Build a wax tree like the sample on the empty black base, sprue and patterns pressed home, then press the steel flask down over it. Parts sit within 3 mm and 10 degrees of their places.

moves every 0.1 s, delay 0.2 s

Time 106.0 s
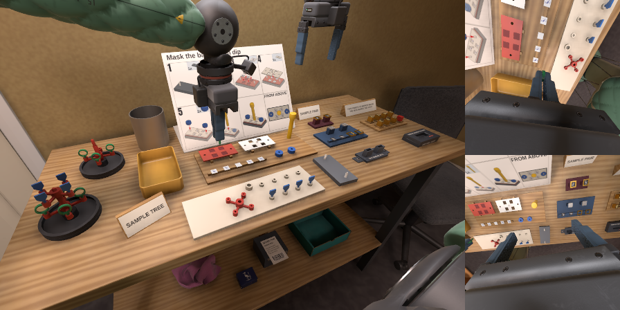C535 R554533406500600500588500547110e650500327 L483564357500600500540500408005e377479294

L445499496e463511478
L444499498e465512478
L445499502e468514480
L444499506e470515481
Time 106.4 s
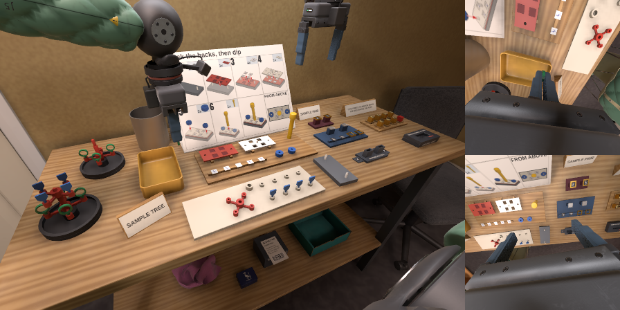C535 R554533406500600500588500547110e651500327 L459564356500600500540500408005e360482282

L446498511e474515484
L447498515e478515487
L448499518e483515491
L448499522e485515494
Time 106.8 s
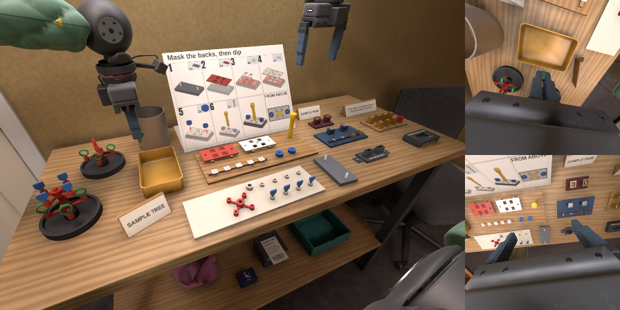C535 R555533406500600500588500547110e651500327 L436564361500600500540500408005e347488273

L451498524e489515499
L451500526e491516502
L453507525e493517505
L458514523e494519507
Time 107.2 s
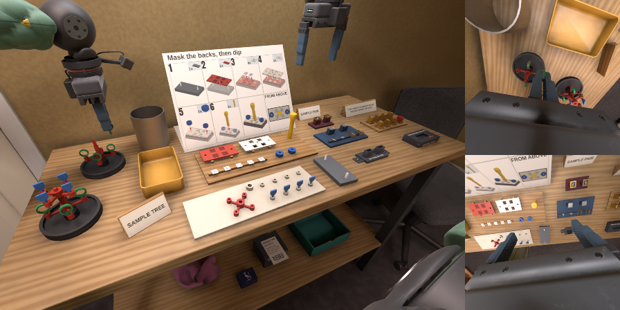C535 R555533406500600500588500547110e651501327 L414564372500600500540499408005e341493270

L470527516e495522511
L485536507e496522512
L494531502e498517511
L499519500e500512509
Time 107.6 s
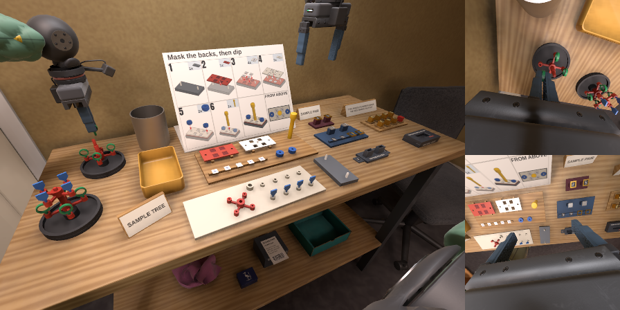C535 R555533406500600500588500547110e651501327 L401575380500600499540499408005e338501271

L500507499e501507507
L500501498
hold
hold
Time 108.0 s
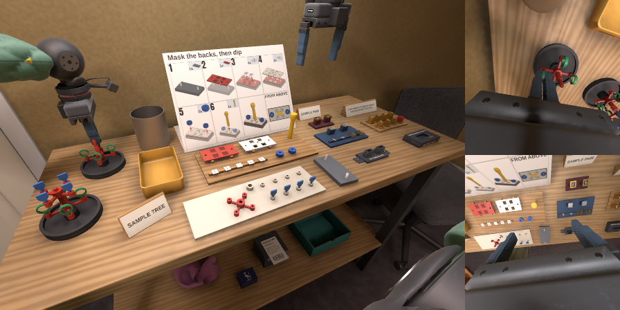C535 R555533406500600500588500547110e651501327 L401581380500600500540500408005e337503272

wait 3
L500499498
L500501498
L499502499
L499503499
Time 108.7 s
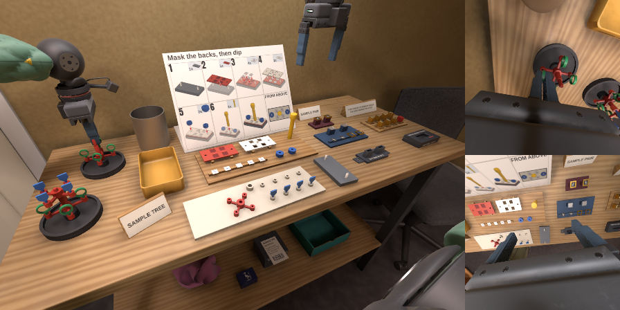C535 R555533406500600500588500547110e651501327 L401581380500600500540500408005e337504272

L500504499
L500504498
L500502498
hold
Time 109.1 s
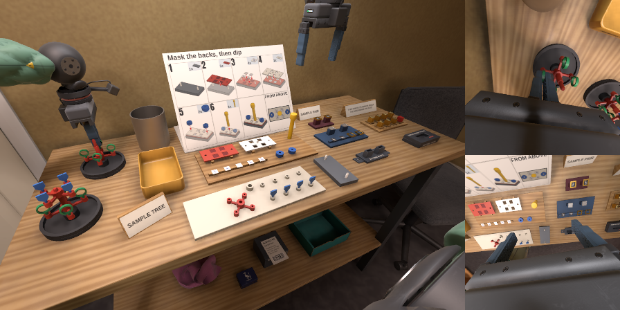C535 R555533406500600500588500547110e651501327 L401583380500600500540500408005e337505273

hold
L500501499
L500504499
L499505499
